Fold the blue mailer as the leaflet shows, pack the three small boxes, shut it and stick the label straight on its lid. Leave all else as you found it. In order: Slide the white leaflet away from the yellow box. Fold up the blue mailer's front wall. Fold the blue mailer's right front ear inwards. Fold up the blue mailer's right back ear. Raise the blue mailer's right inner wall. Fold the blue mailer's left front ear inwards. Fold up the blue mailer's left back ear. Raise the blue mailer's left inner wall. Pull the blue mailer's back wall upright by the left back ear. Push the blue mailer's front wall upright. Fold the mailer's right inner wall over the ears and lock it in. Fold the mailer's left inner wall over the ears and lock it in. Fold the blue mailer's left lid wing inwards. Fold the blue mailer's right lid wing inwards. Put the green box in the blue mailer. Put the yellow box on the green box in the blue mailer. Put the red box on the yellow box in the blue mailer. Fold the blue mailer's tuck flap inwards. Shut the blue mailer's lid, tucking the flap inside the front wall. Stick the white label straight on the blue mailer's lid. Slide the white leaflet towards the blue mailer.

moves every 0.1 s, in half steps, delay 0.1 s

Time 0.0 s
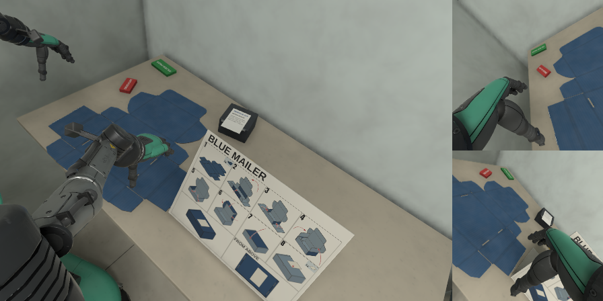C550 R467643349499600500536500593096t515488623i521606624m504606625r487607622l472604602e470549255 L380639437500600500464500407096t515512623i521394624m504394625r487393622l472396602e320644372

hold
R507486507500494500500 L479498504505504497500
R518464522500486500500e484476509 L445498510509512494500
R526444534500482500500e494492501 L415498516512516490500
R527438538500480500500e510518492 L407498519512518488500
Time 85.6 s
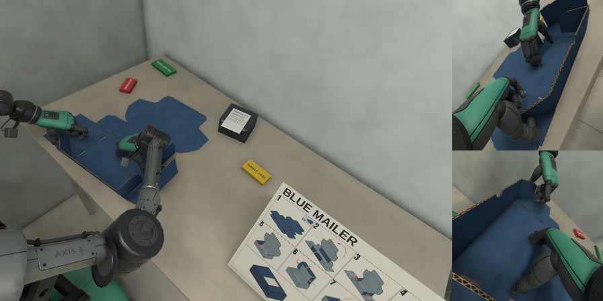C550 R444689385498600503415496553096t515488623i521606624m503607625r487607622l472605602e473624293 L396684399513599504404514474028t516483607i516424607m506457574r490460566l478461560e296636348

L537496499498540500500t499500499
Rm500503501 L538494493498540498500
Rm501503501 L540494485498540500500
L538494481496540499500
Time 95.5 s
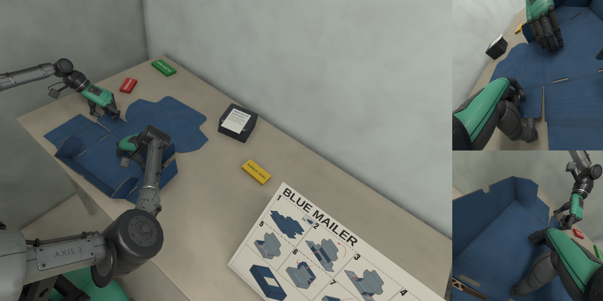C550 R444689386497600503415496553096t516487622i521606624m504606626r487607622l472605602e473624293 L411688434508600500402508516029t515484607i516424607m506456574r490460566l478461560e336626376

Rm500498501 L520472494
L524472490498500498500t502497498
L527472487498500489500
L532472484495500483500
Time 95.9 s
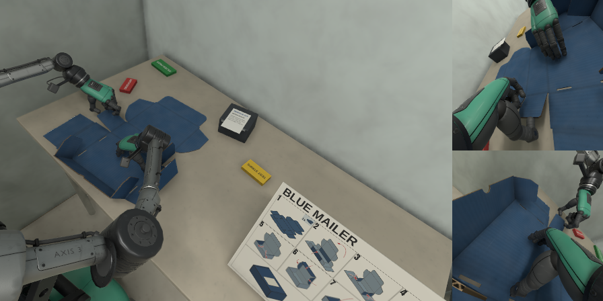C550 R444689386498600503415496553096t516487622i521606624m504606625r487607622l472605602e473624293 L414681432509600499402509516027t516483606i516424607m506456574r490460566l478461560e334626376

L534476480493500474500
L539480479494500468500
L539488477493500464500
L541496475493500462500t500501500
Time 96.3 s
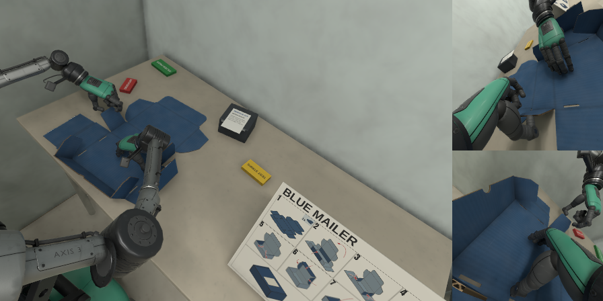C550 R444689386498600503415496553096t515487622i521606624m504606625r487607622l472605602e473624293 L419675428524597497404524516025t517480605i516424607m506456574r490460566l478461560e333628374

Rm501498502 L543506476494498468500t500502501
L546516474494498476500t499504501
L548528473
L552530473499500496500t499503500
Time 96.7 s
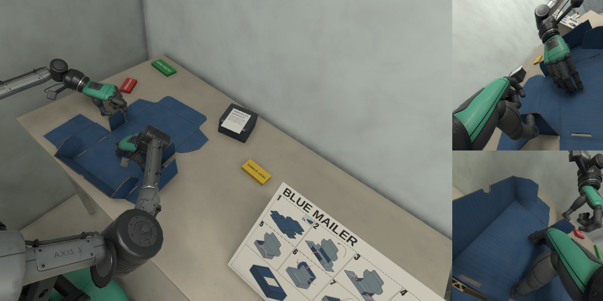C550 R444689386498600503415496553096t515487622i521606624m504607625r487607622l472605602e473624293 L428673423543590493411544514026t517481606i516424607m506456574r490460566l478461560e335633369

L548538475501500504500
L543544478502500511500t500502500
L536552483503500515500
L529552487503500517500t500501500
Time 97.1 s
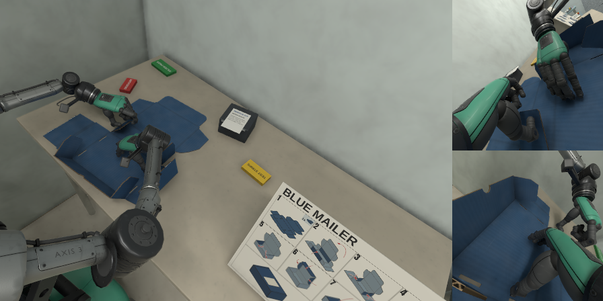C550 R444689386498600503415496553096t516487622i521606624m504607625r487607622l472605602e473624293 L437680417542590493411543514028t516483607i516424607m506456574r490460566l478461560e341634366

L517538495502500513500
hold
hold
Lt500500499
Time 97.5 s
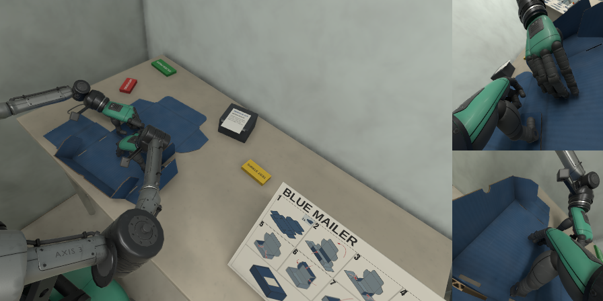C550 R444689386498600503415496553096t516487622i521606624m504607625r487607622l472605602e473624293 L441687415535594494408535515029t516484607i516424607m506456574r490460566l478461560e346633366

Lt500499499
L501502504
R499536494 L499482504499500494500
R499538494 L497456506498500487500
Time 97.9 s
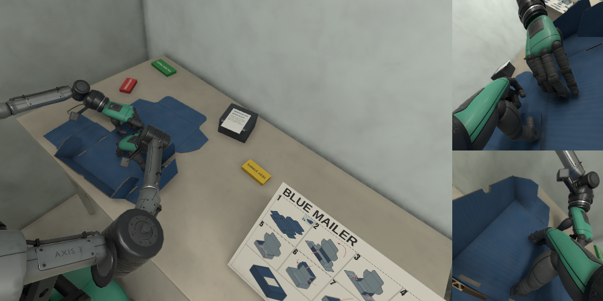C550 R444689386498600503415496553096t516487622i521606624m504607625r487607622l472605602e473624293 L440687415535594495408535515027t516483606i516424607m506456574r490460566l478461560e345633366

R499540494m500498502 L490442508497500485500
R499542494 L485440513496500487500e468502506
L476448520498500491500e465498512
L469452524499502496500
